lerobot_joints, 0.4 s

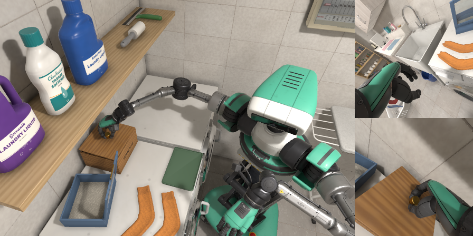R joints 114 73 -94 80 59 -75 56, 591 -558 143, 5 -4 -100, 68 -73 7, 13, tips 15 35 124, 24 62 125, 7 64 124, -10 43 55, -22 42 51. L joints 117 55 -79 123 72 -89 68, 491 135 223, 10 0 -100, -100 -1 -10, 29, tips 15 -25 125, 23 -69 125, 6 -69 125, -10 -40 67, -21 -39 59. Torso joints 192. Base. Camera 819 273 1043, -45 -56 -70, -78 63 0
{"right_j1.pos": 114.2, "right_j2.pos": 73.4, "right_j3.pos": -94.3, "right_j4.pos": 80.2, "right_j5.pos": 59.3, "right_j6.pos": -74.6, "right_j7.pos": 56.3, "right_grip.pos": 14, "right_thumb_x.pos": 14.9, "right_thumb_y.pos": 34.8, "right_thumb_z.pos": 124.2, "right_index_x.pos": 24.0, "right_index_y.pos": 62.0, "right_index_z.pos": 124.9, "right_middle_x.pos": 6.9, "right_middle_y.pos": 63.7, "right_middle_z.pos": 124.5, "right_ring_x.pos": -9.7, "right_ring_y.pos": 43.5, "right_ring_z.pos": 55.5, "right_little_x.pos": -21.9, "right_little_y.pos": 41.7, "right_little_z.pos": 50.7, "left_j1.pos": 117.4, "left_j2.pos": 54.6, "left_j3.pos": -79.3, "left_j4.pos": 123.5, "left_j5.pos": 71.7, "left_j6.pos": -89.3, "left_j7.pos": 68.2, "left_grip.pos": 31, "left_thumb_x.pos": 15.2, "left_thumb_y.pos": -24.7, "left_thumb_z.pos": 124.7, "left_index_x.pos": 23.4, "left_index_y.pos": -68.6, "left_index_z.pos": 125.1, "left_middle_x.pos": 6.3, "left_middle_y.pos": -69.4, "left_middle_z.pos": 125.1, "left_ring_x.pos": -10.2, "left_ring_y.pos": -40.3, "left_ring_z.pos": 66.6, "left_little_x.pos": -21.3, "left_little_y.pos": -39.3, "left_little_z.pos": 59.2, "t1.pos": 192.0, "forward.pos": 0.0, "left.pos": 0.0, "turn_left.pos": 0.0}

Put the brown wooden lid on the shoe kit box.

{"right_j1.pos": 113.7, "right_j2.pos": 71.9, "right_j3.pos": -94.1, "right_j4.pos": 77.5, "right_j5.pos": 61.3, "right_j6.pos": -75.7, "right_j7.pos": 54.4, "right_grip.pos": 0, "right_thumb_x.pos": 15.4, "right_thumb_y.pos": 47.2, "right_thumb_z.pos": 120.0, "right_index_x.pos": 22.1, "right_index_y.pos": 54.7, "right_index_z.pos": 123.4, "right_middle_x.pos": 6.7, "right_middle_y.pos": 57.6, "right_middle_z.pos": 121.8, "right_ring_x.pos": -9.8, "right_ring_y.pos": 43.7, "right_ring_z.pos": 55.3, "right_little_x.pos": -21.6, "right_little_y.pos": 41.7, "right_little_z.pos": 50.7, "left_j1.pos": 117.4, "left_j2.pos": 54.7, "left_j3.pos": -79.3, "left_j4.pos": 123.5, "left_j5.pos": 71.7, "left_j6.pos": -89.3, "left_j7.pos": 68.2, "left_grip.pos": 30, "left_thumb_x.pos": 15.0, "left_thumb_y.pos": -24.1, "left_thumb_z.pos": 124.9, "left_index_x.pos": 23.4, "left_index_y.pos": -68.6, "left_index_z.pos": 125.1, "left_middle_x.pos": 5.8, "left_middle_y.pos": -69.4, "left_middle_z.pos": 125.4, "left_ring_x.pos": -10.3, "left_ring_y.pos": -39.9, "left_ring_z.pos": 65.8, "left_little_x.pos": -21.1, "left_little_y.pos": -39.2, "left_little_z.pos": 59.3, "t1.pos": 192.0, "forward.pos": 0.0, "left.pos": 0.0, "turn_left.pos": 0.0}
